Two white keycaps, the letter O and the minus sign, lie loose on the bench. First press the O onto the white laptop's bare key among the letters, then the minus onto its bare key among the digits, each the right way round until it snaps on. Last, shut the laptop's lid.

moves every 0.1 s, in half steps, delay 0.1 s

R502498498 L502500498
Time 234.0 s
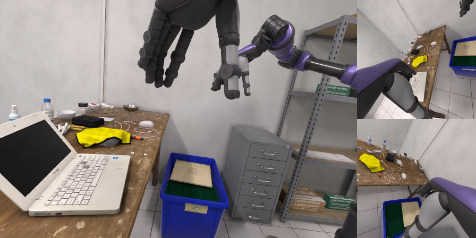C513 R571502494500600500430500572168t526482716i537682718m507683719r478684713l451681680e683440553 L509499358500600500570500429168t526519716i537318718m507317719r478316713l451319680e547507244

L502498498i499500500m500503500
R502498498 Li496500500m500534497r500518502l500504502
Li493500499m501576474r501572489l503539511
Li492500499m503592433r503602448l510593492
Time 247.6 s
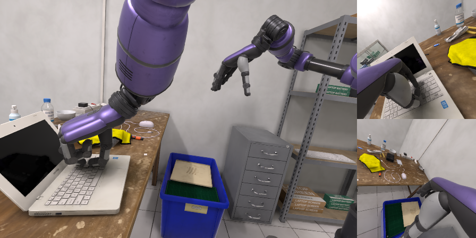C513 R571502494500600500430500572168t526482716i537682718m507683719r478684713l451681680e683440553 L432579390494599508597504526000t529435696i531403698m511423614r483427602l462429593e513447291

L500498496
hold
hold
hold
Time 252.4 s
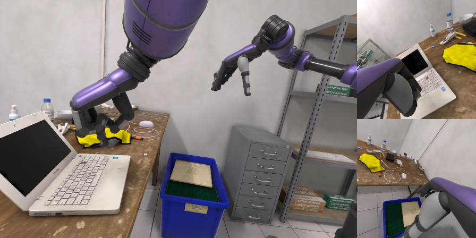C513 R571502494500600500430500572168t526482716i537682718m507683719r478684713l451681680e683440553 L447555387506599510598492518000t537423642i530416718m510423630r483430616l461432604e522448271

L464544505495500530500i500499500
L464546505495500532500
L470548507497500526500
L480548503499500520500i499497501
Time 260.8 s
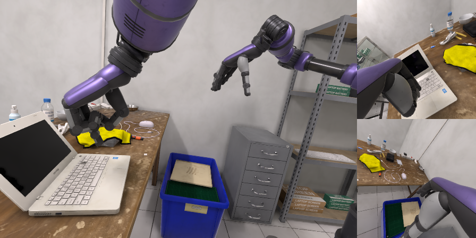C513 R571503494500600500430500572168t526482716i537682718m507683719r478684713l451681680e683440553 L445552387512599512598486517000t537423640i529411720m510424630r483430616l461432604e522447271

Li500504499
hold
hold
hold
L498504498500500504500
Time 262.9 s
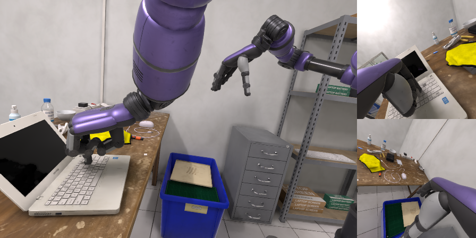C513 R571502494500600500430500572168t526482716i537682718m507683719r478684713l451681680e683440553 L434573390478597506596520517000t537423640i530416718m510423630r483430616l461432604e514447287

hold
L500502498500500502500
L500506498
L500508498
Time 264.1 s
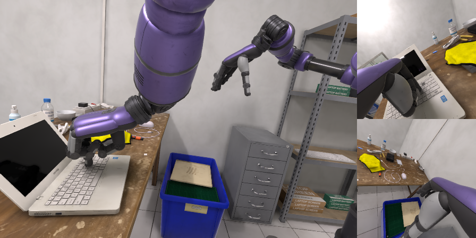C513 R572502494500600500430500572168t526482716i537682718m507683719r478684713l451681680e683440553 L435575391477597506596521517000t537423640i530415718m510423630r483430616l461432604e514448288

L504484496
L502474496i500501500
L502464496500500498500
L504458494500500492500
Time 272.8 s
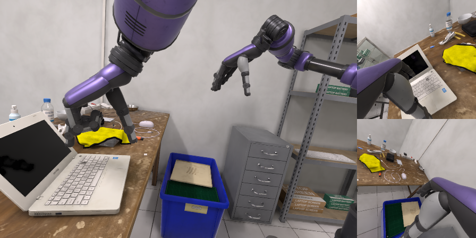C513 R571502494500600500430500572168t526481716i537682718m507683719r478684713l451681680e683440553 L446552387512599511598486514107t526509718i526329719m511423630r483430616l463432604e522445271

L515496518502524504500t500490500i500512500
L519498525502530504500t500486500i500512500
L521498529504532504500t500486500i500512500
L521496531506534504500t500488500i500512500
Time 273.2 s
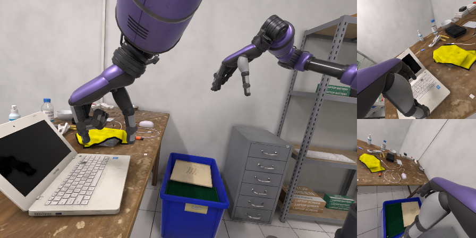C513 R571502494500600500430500572168t526481716i537682718m507683719r478684713l451681680e683440553 L449552393512599509599488494080t526492718i526347719m511423630r483430616l463432604e523448270

L523498531506536504500t500489500i500512500
L523498531506534504500t500490500i500512500
L523498533506534504500t500490500i500512500
L523496533506534504500t500490500i500512493
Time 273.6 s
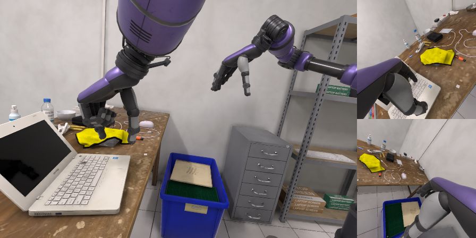C513 R571502494500600500430500572168t526481716i537682718m507683719r478684713l451681680e683440553 L453552400512599508594492467058t526478718i526363719m511423630r483430616l463432604e523449268

L521496533506534504500t500491499i500512486
L521498531506534504500t500490493i502512481
L523498531508534504500t500491488i502510487
L523498531508534504500t501493487i502510493
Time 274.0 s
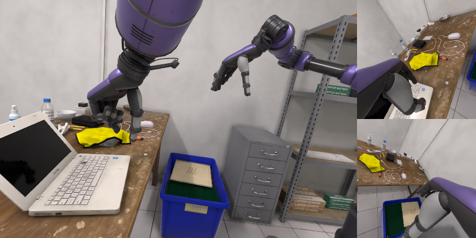C513 R571502494500600500430500572168t526481716i537682718m507683719r478684713l451681680e683440553 L457552408511599506581495442036t526464713i528381701m511424630r483430616l463432604e523449269

L521496531506534504500t500498494i501509498
L521496533506534504500t501496494i501512499
L523496535506534504500t502488492i500506500
L521498533506534504500t502488493i500505500
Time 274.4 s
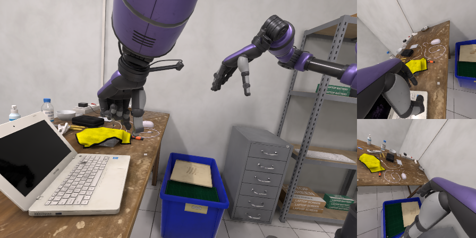C513 R571503494500600500430500572168t526481716i537682718m507683719r478684713l451681680e683440553 L462552416510599505562498422023t527457701i530392698m511424630r483430616l463432604e521447272

L523500533508534502500t502491496i501504500
L523508537508530502500t501495499
L527520539506528502500t500495500
L529538543506522502500t500495500
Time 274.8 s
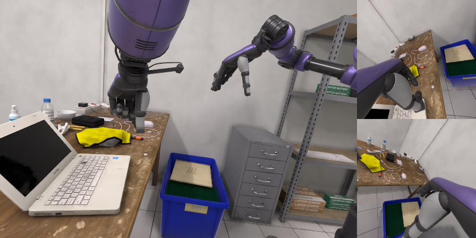C513 R571502494500600500430500572168t526481716i537682718m507683719r478684713l451681680e683440553 L466553424509600505540501408009t530445696i531396698m511424630r483430616l463432604e518447278

L531554547506516502500t500496500
L529558541506510502500t500496500m499500500
L525554535t500499499i501503499
L519540525t501493497i502510496m499500496r500499496l501499497e480492563
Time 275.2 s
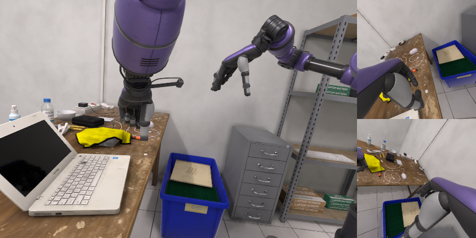C513 R571503494500600500430500572168t526481716i537682718m507683719r478684713l451681680e683440553 L472565434508600505528502404004t529440696i531396698m510424630r483430616l463432604e514447289

L514526514t500498499i501503499m499500500r500499500l500500499e484488556
L508510504t500493498i501506497m500500497r500499497l500499497
L504502498502500500500t499502502i499495502m500500503r500500502l500500502
Li500495502l501500502
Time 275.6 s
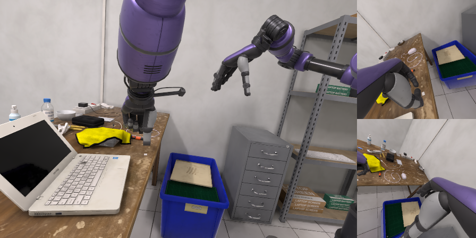C513 R571502494500600500430500572168t526481716i537682718m507683719r478684713l451681680e683440553 L474570437508599506529504404000t530435694i533403696m510424627r483429613l462431602e512444295

hold
hold
Li499500500
hold
hold
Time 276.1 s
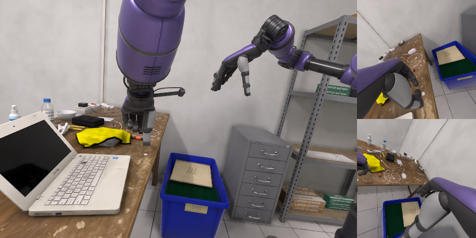C513 R571502494500600500430500572168t526481716i537682718m507683719r478684713l451681680e683440553 L474570437508599507529504404002t529439696i532397698m510424630r483429615l463432604e512445295

hold
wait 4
L504510498
L504526500500498502500
L504540498
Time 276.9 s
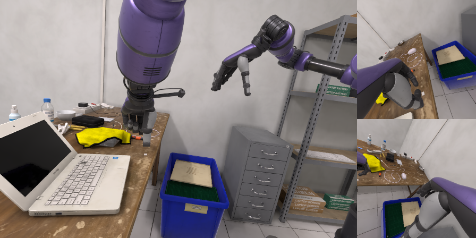C513 R572502494500600500430500572168t526481716i537682718m507683719r478684713l451681680e683440553 L474572438508599507529504404002t529439696i532397698m510424630r483429615l463432604e512445295

L504542498500498502500i501500500m499500500
L504536496
L504526498
L502518498m499500500
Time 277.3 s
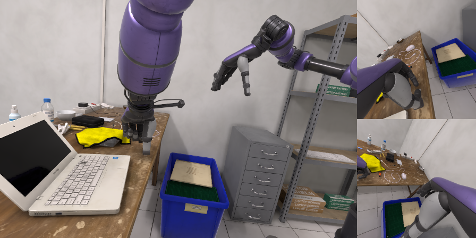C513 R571502494500600500430500572168t526481716i537682718m507683719r478684713l451681680e683440553 L474581438508599506530503405002t529439696i533397698m509424630r483429615l463432604e510446299

L502516498i499500500
L502516496
L502514498
L502506498i501500500
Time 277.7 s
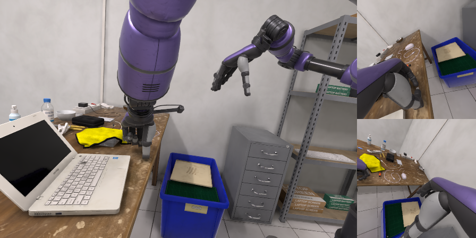C513 R571502494500600500430500572168t526481716i537682718m507683719r478684713l451681680e683440553 L474585438508599506530504405002t529439695i533397698m508424630r483429615l463432604e509448301

hold
Li500500501m499500500
Li499500500
Lt500497500i499504500m501500500
Lt500496500i499505500
hold
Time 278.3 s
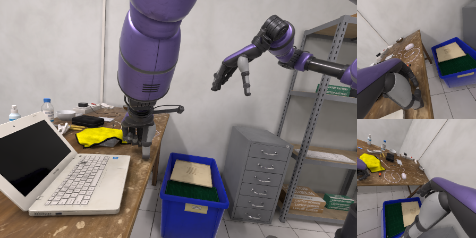C513 R572502494500600500430500572168t526481716i537682718m507683719r478684713l451681680e683440553 L474585438508600506530504405001t529438695i533398698m508424630r483429615l463432604e509448302

Lt500497500i500504500m501499500
Lt500497500i500504500
Lt500500499i499501499m501499499r500500499l500500499
Lt500499499i499503498m501500495r500500495l501500495
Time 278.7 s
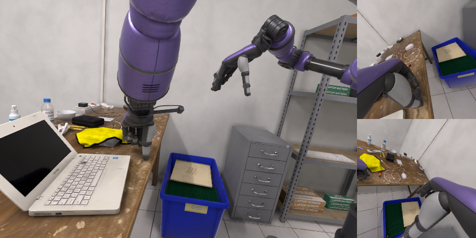C513 R572502494500600500430500572168t526481716i537682718m507683719r478684713l451681680e683440553 L474585438508599507530504405000t529435696i533401698m510424629r483429615l463432604e509448302

Lm501501494
Lt501497499m501500494r500500495l501499496
Lm500500494r500499495l501499496
Lm500500495r500499495l501499496
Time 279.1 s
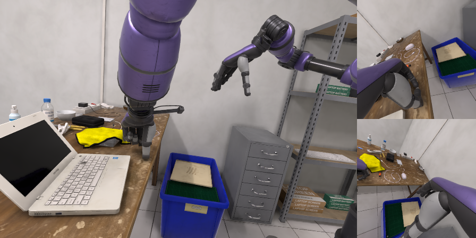C513 R572502494500600500430500572168t526481716i537682718m507683719r478684713l451681680e683440553 L474585438508599507530504405000t529436695i531401697m511424623r483430610l463431599e509448302

Lm500500495r500499495l500499496
L502496494m500499496r499499496l500499497
L502488494
L502482498t500497499m500499498r499498498l500499498
